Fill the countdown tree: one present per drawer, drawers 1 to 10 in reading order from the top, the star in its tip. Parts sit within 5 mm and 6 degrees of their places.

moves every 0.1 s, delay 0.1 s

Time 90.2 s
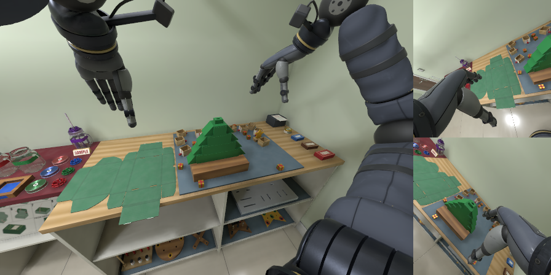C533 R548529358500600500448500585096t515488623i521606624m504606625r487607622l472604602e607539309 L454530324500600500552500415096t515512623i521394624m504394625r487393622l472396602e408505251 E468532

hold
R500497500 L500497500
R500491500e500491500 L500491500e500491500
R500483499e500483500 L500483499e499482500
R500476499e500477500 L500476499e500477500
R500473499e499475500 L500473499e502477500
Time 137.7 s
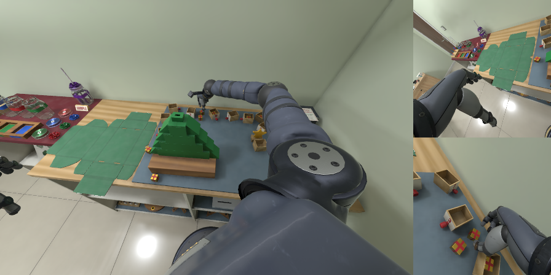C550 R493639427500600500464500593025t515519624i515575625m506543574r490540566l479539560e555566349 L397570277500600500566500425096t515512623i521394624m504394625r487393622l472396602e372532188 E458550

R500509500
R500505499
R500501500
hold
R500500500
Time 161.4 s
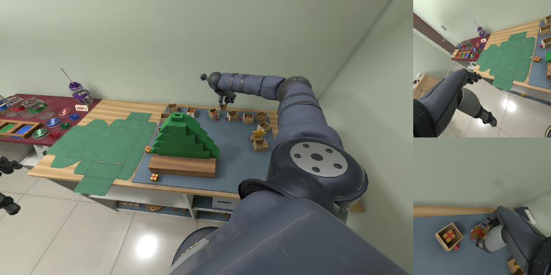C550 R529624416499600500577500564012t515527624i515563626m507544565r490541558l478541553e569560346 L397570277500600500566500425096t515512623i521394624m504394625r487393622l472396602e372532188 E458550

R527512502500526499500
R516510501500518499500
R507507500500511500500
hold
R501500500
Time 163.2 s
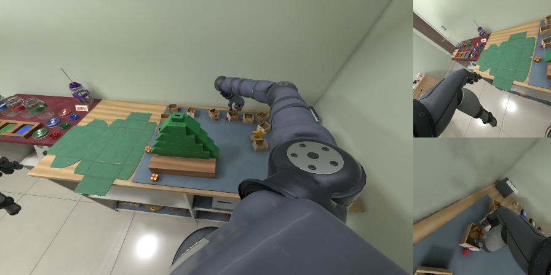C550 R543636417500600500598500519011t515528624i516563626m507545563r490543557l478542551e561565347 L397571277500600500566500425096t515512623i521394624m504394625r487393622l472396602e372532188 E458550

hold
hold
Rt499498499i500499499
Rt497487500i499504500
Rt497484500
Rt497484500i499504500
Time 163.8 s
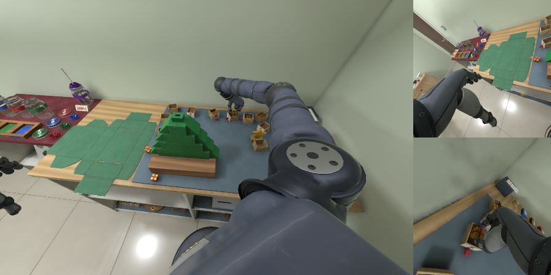C550 R543637417500600500598500518019t514521624i515565625m507545563r490543556l478542551e561565348 L397571277500600500566500425096t515512623i521394624m504394625r487393622l472396602e372532188 E458550

Rt498491500i501504500
Rt499499500i502504500
Rt500503500i502504500
Rt500504500i502504500
Ri502505500
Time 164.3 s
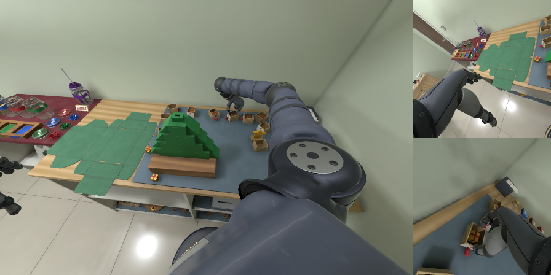C550 R543636417500600500598500518031t512512624i517571626m507545563r490543556l478542551e561565348 L397571277500600500566500425096t515512623i521394624m504394625r487393622l472396602e372532188 E458550

Ri503505500
Ri503505500
Ri502505500
Rt503505500i496498500m499498511r500497510l501497509
R500496499i495497500l501497508
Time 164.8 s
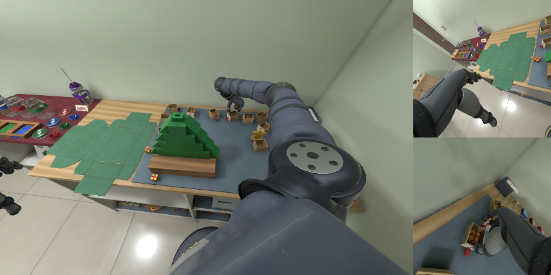C550 R543636417500600500598500518033t512514624i520578626m507545563r490543556l478542551e561565348 L397571277500600500566500425096t515512623i521394624m504394625r487393622l472396602e372532188 E458550

R500491499500499500500t503510499i496491499m500499507r500498506l501499505
R500484496500494500500t501501500i498499500m500501503r500500503l500500502
R500480490500488500500t501508499i500492499m500501500r499500500l500501500
R502478483500480500500t500498500i500502500m500500501r500500501l500500501
R503478477500473500500m500500501
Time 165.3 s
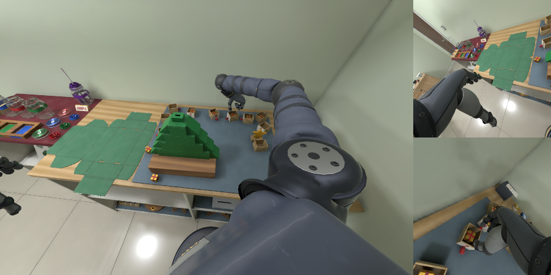C550 R543629414500600500595500531020t515523624i515571625m506544573r490540565l478539559e571561344 L397571277500600500566500425096t515512623i521394624m504394625r487393622l472396602e372532188 E458550

R503478473500469500500t500496501
R502479471500468500500
R501481470500467500500
R501483470500467500500
R502484469499467500500
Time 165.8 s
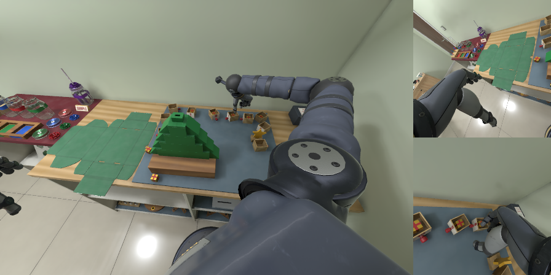C550 R545618399501600501562499579025t515519625i515574625m506544574r490540566l479539559e594553329 L397571277500600500566500425096t515512623i521394624m504394625r487393622l472396602e372532188 E458550

R503485467499467500500
R503487466499467501500e533489459
R503488465499467501500
R503490464500467500500
R503491464500467500500
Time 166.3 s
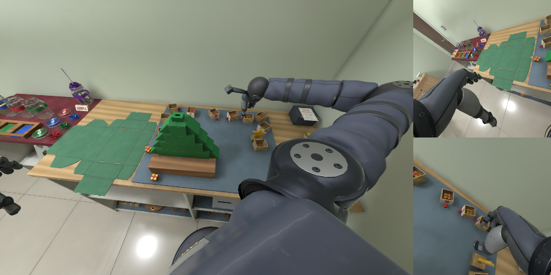C550 R546610381501600500504499600025t515519625i515574625m506544574r490540566l479539559e610545307 L397570277500600500566500425096t515512623i521394624m504394625r487393622l472396602e372532188 E458550

R503493464499469500500e517488458
R503495464499470500500e513488461
R503497465499472500500e509486465
R503499467499474501500e506485469
R503501468500476501500e504487471
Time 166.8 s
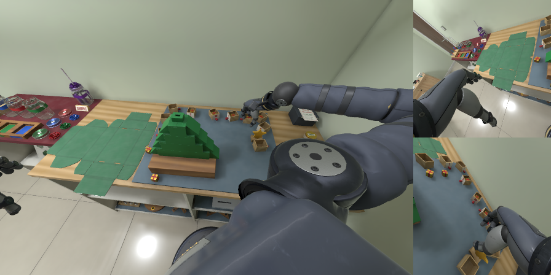C550 R547608363501600501454500589025t515519625i515574625m506544574r490540566l479539559e616540290 L397570277500600500566500425096t515512623i521394624m504394625r487393622l472396602e372532188 E458550

R503502469500478500500e503489474
R503504468499479500500e502494477
R503505467499479500500e502500477
R503508464500478500500e503506474
R504512459500477500500e502510472
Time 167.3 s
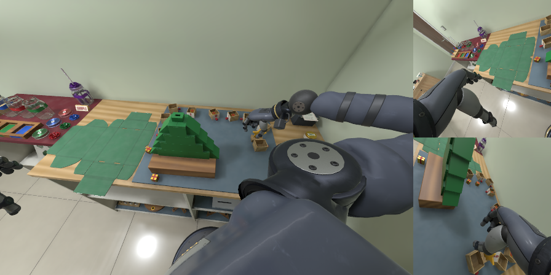C550 R548609343500600501420500560025t515519625i515574625m506544574r490540566l479539559e618536272 L397570277500600500566500425096t515512623i521394624m504394625r487393622l472396602e372532188 E458550

R504516454500477500500e501511470
R504520451500478499500e500510469
R504525450499481499500e499501473
R504529450499484500500e496484485
R504531454499488500500e496473498
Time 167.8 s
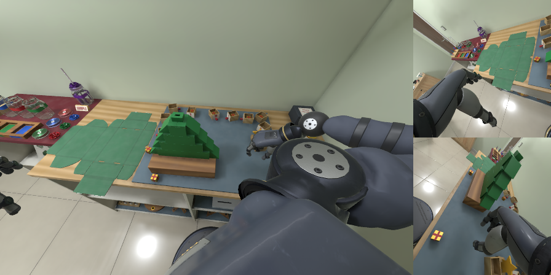C550 R550620318500600501403500525025t515519625i515574625m506544574r490540566l479539559e617537258 L397570277500600500566500425096t515512623i521394624m504394625r487393622l472396602e372532188 E458550

R504530460500492500500e496476507
R503523470500495500500e497483512
R502516481e499488513
R501508491e499495509
Re500499503
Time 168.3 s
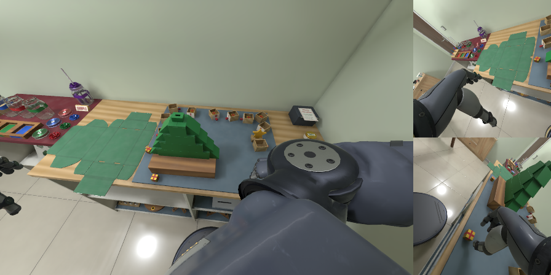C550 R551633301500600501401500515025t515519625i515574625m506544574r490540566l479539559e616528262 L397570277500600500566500425096t515512623i521394624m504394625r487393622l472396602e372532188 E458550

hold
R500500500
hold
hold
hold
R500504500
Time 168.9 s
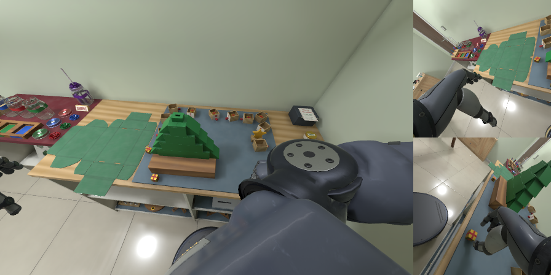C550 R551633301500600500401500515025t515519625i515574625m506544574r490540566l479539559e616529262 L397571277500600500566500425096t515512623i521394624m504394625r487393622l472396602e372532188 E458550

R499509500500499500500e501502515
R499515501e502503524
R500519501
R500518501500499500500
R499515500
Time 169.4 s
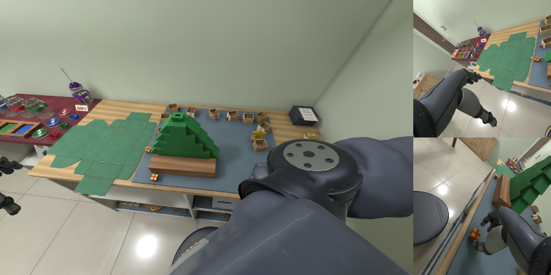C550 R551641301500600500401500513025t515519625i515574625m506544574r490540566l479539559e617532272 L397570276500600500566500425096t515512623i521394624m504394625r487393622l472396602e372532188 E458550

R499509499
R500505499
hold
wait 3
R500500500
hold
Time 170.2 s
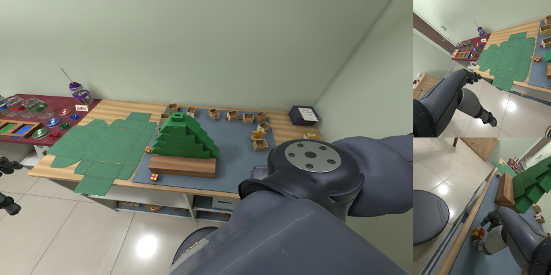C550 R551644301500600500401500513025t515519625i515574625m506544574r490540566l479539559e618534274 L397570277500600500566500425096t515512623i521394624m504394625r487393622l472396602e372532188 E458550

hold
R500500501499500500500t500510500i500493500
Rt500514500i500489500
Ri500489500
Rt500505500i500496500
Rt500502499
Rt501507498i501493498m500500497r500500498l500500498
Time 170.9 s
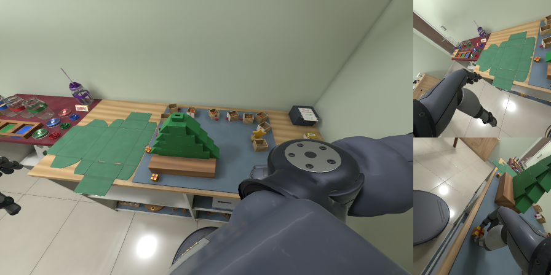C550 R551644301500600500401500513012t515529625i515567626m506544574r490540566l479539559e618534275 L397570277500600500566500425096t515512623i521394624m504394625r487393622l472396602e372532188 E458550

Rr500500497l501500497
Rt501509498i501491498m500500497
Rm500500497r500500497l501501498
R500499500m500500497r500500497l500500498
R500496500i501492498m500500497l500500498
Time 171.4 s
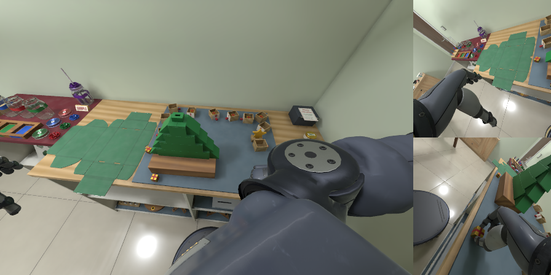C550 R551644301500600500401500513011t515529625i515566626m506544570r490540562l479540555e618534275 L397570277500600500566500425096t515512623i521394624m504394625r487393622l472396602e372532188 E458550

R500491501m500500497r500500497l500500498
R502483508500499500500
R506476517500498500500m500500497r499501498l500501498
R511472531500497500500
R515471544500496500500
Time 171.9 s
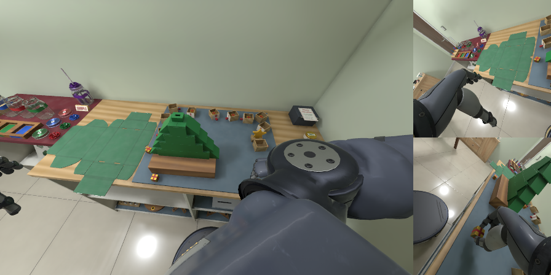C550 R554634309500600500401500510011t515529625i515566625m506544565r490541558l479540553e617531268 L397570277500600500566500425096t515512623i521394624m504394625r487393622l472396602e372532188 E458550

R517475553500495500500m500501499r500501499l500501499
R519482557500495500500
R519490559500495500500
R519497560500495500500
R519505557500495500500
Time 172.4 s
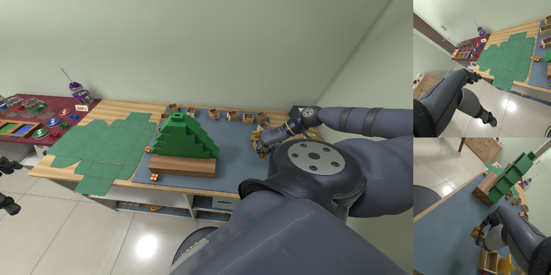C550 R564625339500600499400500501011t515529625i515566625m506545564r490542557l478541552e618539281 L397570277500600500566500425096t515512623i521394624m504394625r487393622l472396602e372532188 E458550

R518511552500495499500
R513511539501496499500
R508509525501498500500
R505505512
hold
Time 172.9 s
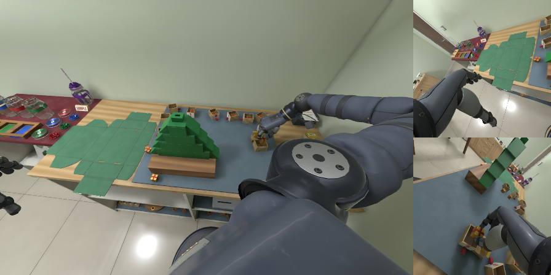C550 R570630357499600499400499495011t515529625i515566625m506545564r490542557l478541552e615546296 L397570276500600500566500425096t515512623i521394624m504394625r487393622l472396602e372532188 E458550

hold
R500500499500500499500
hold
hold
hold
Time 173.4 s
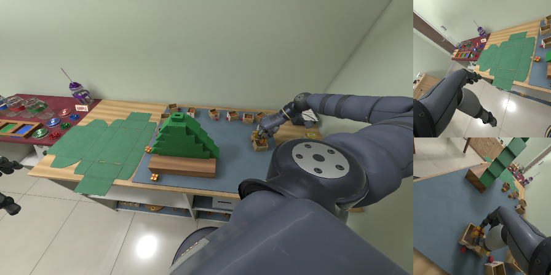C550 R571630357500600500400500495011t515529625i515566625m506545564r490542557l478541552e615546296 L397570277500600500566500425096t515512623i521394624m504394625r487393622l472396602e372532188 E458550

hold
R499502499t501513496i502487496l500500501
R499505499500501500500t502520494i503481494r500501500
R498509500500502501500t502521493m500500499r500501499l501500500
R498511500501503501500l500500499
R499511499501503500500i502481493
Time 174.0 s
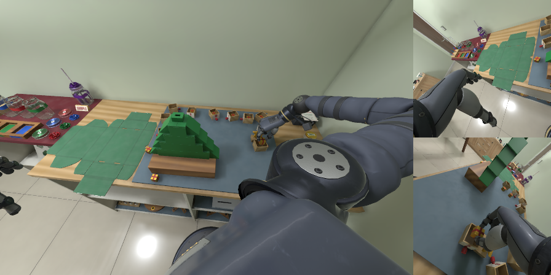C550 R570634357500600500400500498010t515530624i516566625m506545564r490543557l478541552e615546297 L397570277500600500566500425096t515512623i521394624m504394625r487393622l472396602e372532188 E458550

R499509499m500500499r500501499
R499506499
R499503500
hold
hold
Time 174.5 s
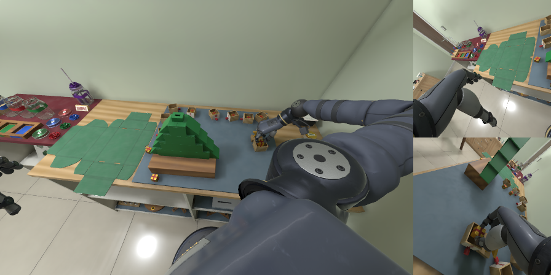C550 R569636357500600500400500499010t515530624i515565625m506545563r490543556l478541551e615547297 L397570277500600500566500425096t515512623i521394624m504394625r487393622l472396602e372532188 E458550

hold
Rt497488500i500504500
Rt497486501
Rt497484500
Rt497485500i499505500
Rt498492499i502505500
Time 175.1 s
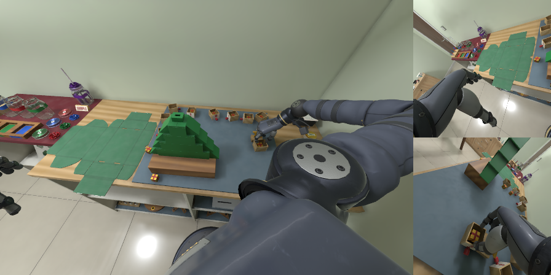C550 R569636357500600500400500499028t512514625i515570625m506545563r490543556l478541551e615547297 L397570277500600500566500425096t515512623i521394624m504394625r487393622l472396602e372532188 E458550

Rt499499499i502505500
Rt500503499i502506500
Rt500503500i502506500
Ri503506500
hold
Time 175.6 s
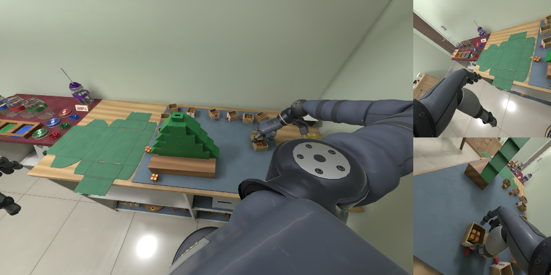C550 R569636357500600500400500499033t511513624i518578625m506545563r490543556l478541551e615547297 L397570277500600500566500425096t515512623i521394624m504394625r487393622l472396602e372532188 E458550

Ri503501500
hold
Rt504505500i495497500m500499512r500497510l501498508
R500496500i494496500
R498491500
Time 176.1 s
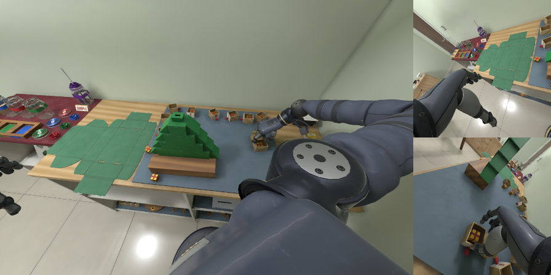C550 R569636357500600500400500499029t514517624i516578625m507543572r490540564l479539557e615547297 L397570277500600500566500425096t515512623i521394624m504394625r487393622l472396602e372532188 E458550

R489485501501498500500t501500500i499499500
R478481503502495500500t501505500i501496500m500500499r499500500
R464481506503492500500t500501500i500498500m499500500r500499500
R452484508504489501500t501506499i501494499m500500499r500500499
R444487509505488501500t500499500i499500500m500500501r501500500
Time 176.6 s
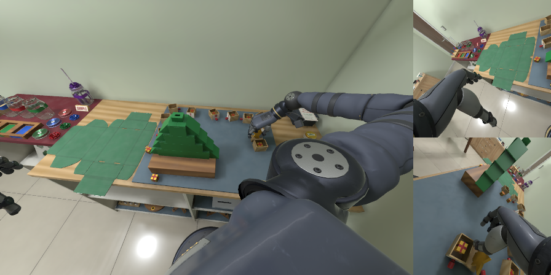C550 R558628359500600504400500490024t515520624i515574625m506544574r490540566l479539559e614546299 L397570277500600500566500425096t515512623i521394624m504394625r487393622l472396602e372532188 E458550

R442489509506488501500
R441491508506488502500r500500501
R441494508505487502500
R441497509505487502500
R441499510505488502500
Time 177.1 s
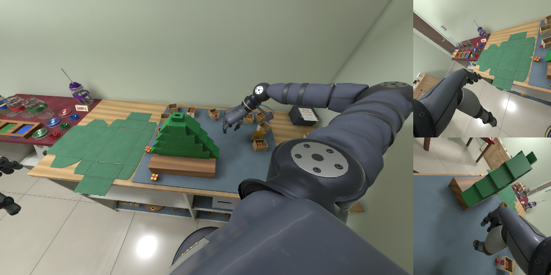C550 R523623365495599514407500464024t515520624i515574625m506544575r490540566l479539559e602550321 L397570277500600500566500425096t515512623i521394624m504394625r487393622l472396602e372532188 E458550

R441501510505488503500
R441503509505488503500
R442505509505488503500
R442507509505488503500
R443510510504488503500
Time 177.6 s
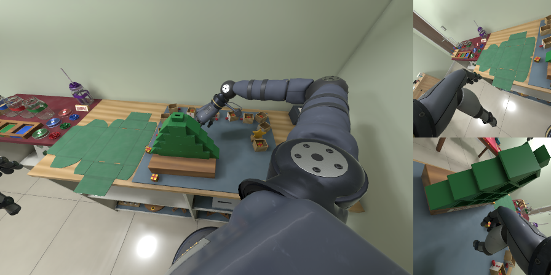C550 R490625371486597520417500444024t515520624i515574625m506544575r490540566l479539559e581557340 L397570277500600500566500425096t515512623i521394624m504394625r487393622l472396602e372532188 E458550

R444512510504488503500e450510524
R447513510504489504500
R451513509504490504500
R464512506503492503500
R477508504503495502500
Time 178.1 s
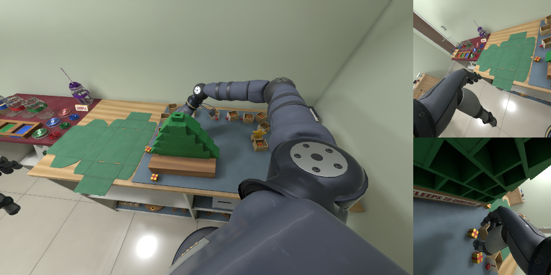C550 R464631376477595522429499430024t515520624i515574625m506544575r490540566l479539559e559562349 L397570277500600500566500425096t515512623i521394624m504394625r487393622l472396602e372532188 E458550

R490504502
hold
hold
hold
hold
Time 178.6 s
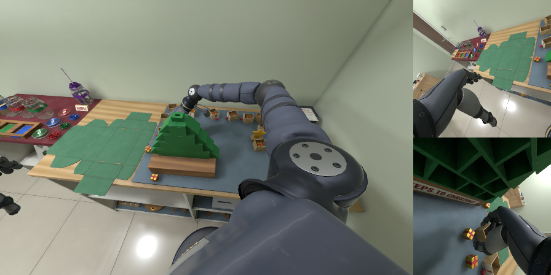C550 R460633377475594524431500428024t515519624i515574625m506544575r490540566l479539559e553565350 L397570277500600500566500425096t515512623i521394624m504394625r487393622l472396602e372532188 E458550

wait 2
R499504501500499500500
R498509501
R497516501
R497520502500499500500
R497519502
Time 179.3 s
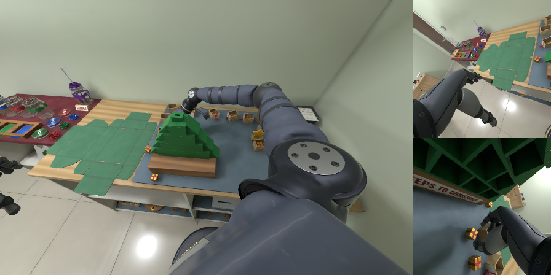C550 R459639378475594523432500427024t515519624i515574625m506544575r490540566l479539559e550568350 L397570277500600500566500425096t515512623i521394624m504394625r487393622l472396602e372532188 E458550

R498515502
R498509501
R499505500
hold
hold
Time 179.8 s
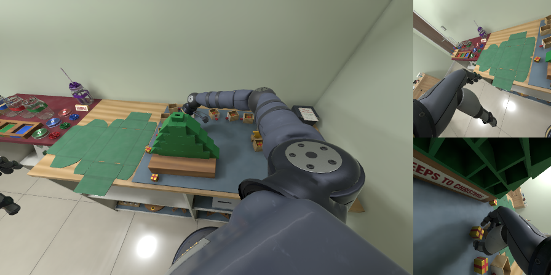C550 R458644378475594523432500426024t515519624i515574625m506544575r490540566l479539559e548571349 L397570277500600500566500425096t515512623i521394624m504394625r487393622l472396602e372532188 E458550

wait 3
Rt500509500i500492500
Rt500512500i500489500
Rt500512500i501489500
Rt500502500i500498500m500500499r500500499
Rt501505498i501494498m500500497r500500497l500500498
hold
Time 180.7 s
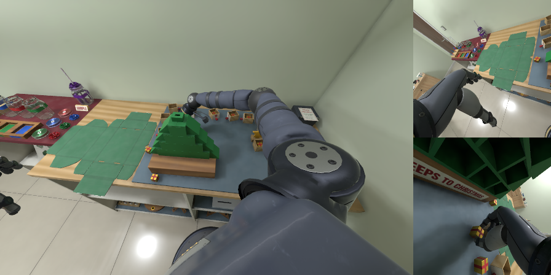C550 R458644378475594523432500427012t515528625i515567626m506544574r490540566l479539559e548571349 L397570277500600500566500425096t515512623i521394624m504394625r487393622l472396602e372532188 E458550

R500498500t501508498i501492498m500500497r500500497l501500497
R500494500i501494499m500500497r500500497
R498486503500502500500m500500497r500500497l501501498e501490502
R495476508500505500500i501493499m500500497r500500497l500500498e500485503
R489468516500511500500e496484504
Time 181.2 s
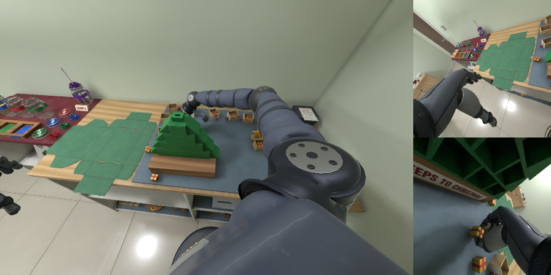C550 R458641379475594523431500427011t515529624i515566625m506544570r490540562l479540556e548569350 L397570277500600500566500425096t515512623i521394624m504394625r487393622l472396602e372532188 E458550

R481464526500517500500m500500497r500501498l500500498e489483504
R474467535500523500500e480483504
R469476542500527500500e469487503
R467490544500528500500m500501498r499501498l500501499e459494501
R467505544500528500500e451502497
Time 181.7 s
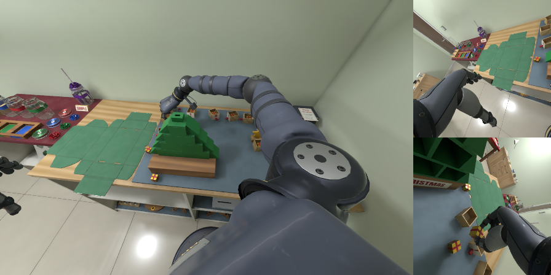C550 R446624397486594531408500460011t515529624i515566626m507544566r490541559l479540553e534561352 L397571277500600500566500425096t515512623i521394624m504394625r487393622l472396602e372532188 E458550

R473514536501524500500e453507495
R482515525501517500500e464508493
R491511514501510500500
hold
R500502501
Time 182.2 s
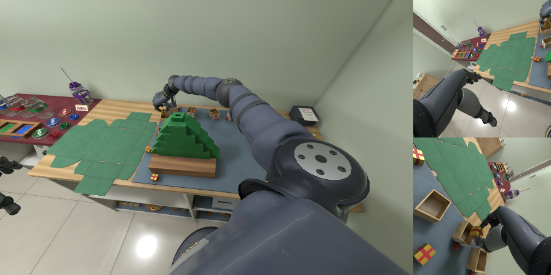C550 R436629412497594533400500491011t515529624i515566626m507545564r490541557l478541552e518563349 L397570277500600500566500425096t515512623i521394624m504394625r487393622l472396602e372532188 E458550

hold
hold
hold
hold
hold
